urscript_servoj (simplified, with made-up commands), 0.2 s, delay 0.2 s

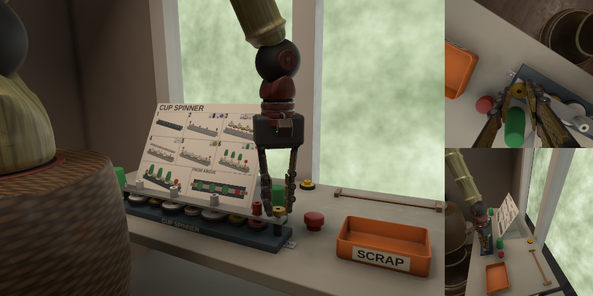R joints 54 13 42 100 0 25 -75, 308 -385 89, 0 0 -100, -35 94 0, 27. Torso joints 260. Camera -302 -488 338, 92 33 -21, 33 -94 -4
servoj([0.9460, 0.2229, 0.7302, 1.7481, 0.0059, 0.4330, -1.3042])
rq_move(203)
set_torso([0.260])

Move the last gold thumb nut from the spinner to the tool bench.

servoj([0.9471, 0.2191, 0.7314, 1.7477, 0.0097, 0.4410, -2.2524])
rq_move(213)
